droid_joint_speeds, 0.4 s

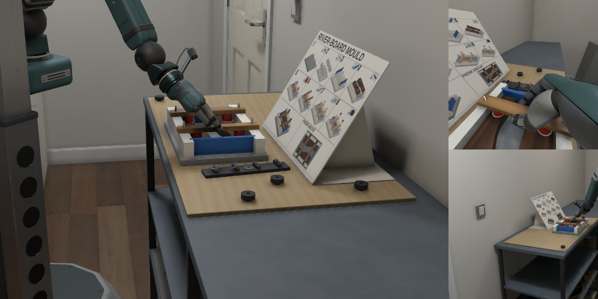R joints 95 41 105 -18 55, 39 -662 949, 46 -47 -76, -72 -69 -1, 12, tips 15 27 125, 15 65 126, 7 44 67. Torso joints 655. Base. Camera -1198 -1437 1405, 80 49 -34, 52 -85 2

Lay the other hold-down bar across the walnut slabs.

[0.00, 0.00, 0.00, 0.00, 0.00, 0.76, 0.000, -0.021, 0.001, 0.000, 0.026, 0.001, 0.000, -0.001, 0.006, 0.000, 0.000, 0.000, 0.000]
